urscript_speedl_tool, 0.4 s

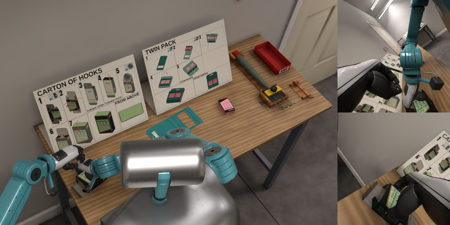R -166 1540 854, 1 100 -2, -71 2 71, 56, tips 14 10 125, 21 81 125, 4 82 125. L -182 1350 810, 26 92 30, -59 40 -70, 7, tips 16 -36 124, 21 -58 125, 4 -58 125. Base. Camera 1567, 7 79 61, 100 -9 0

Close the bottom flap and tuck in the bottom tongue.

speedl(in_tool([0.000, 0.000, 0.000, 0.00, 0.00, 0.00]), a=5) # right
rq_move(138) # right
set_thumb([-0.004, -0.083, 0.015]) # right
set_index([0.002, 0.051, 0.007]) # right
set_middle([0.001, 0.032, 0.006]) # right
speedl(in_tool([0.000, 0.000, 0.000, 0.00, 0.00, 0.00]), a=5) # left
rq_move(236) # left
set_thumb([0.000, 0.000, 0.000]) # left
set_index([0.000, 0.000, 0.000]) # left
set_middle([0.000, 0.000, 0.000]) # left
set_base([0.000, 0.000, 0.000])
